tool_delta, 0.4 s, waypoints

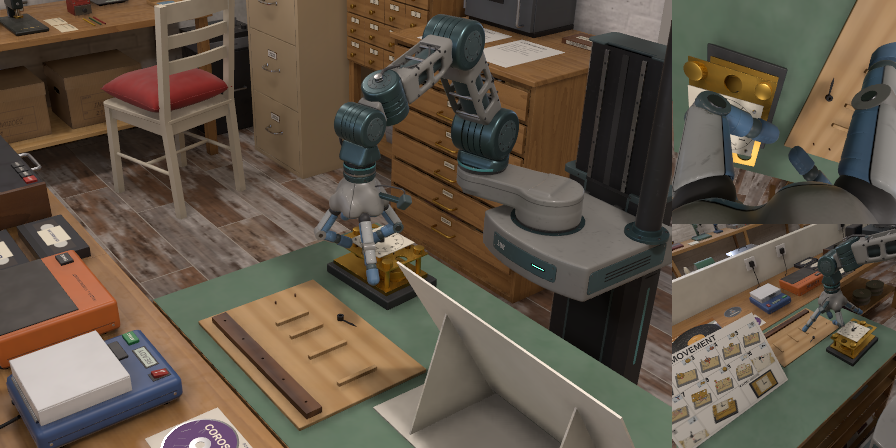R 36 797 1383, -1 100 1, -98 0 -19, 23, tips 0 -21 128, 124 0 139, 0 21 127, -124 0 138. Base. Camera 1725, 0 47 88, 100 1 0

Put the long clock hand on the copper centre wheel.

R540533520498498428499t500500500i500500500m500500500r500500500
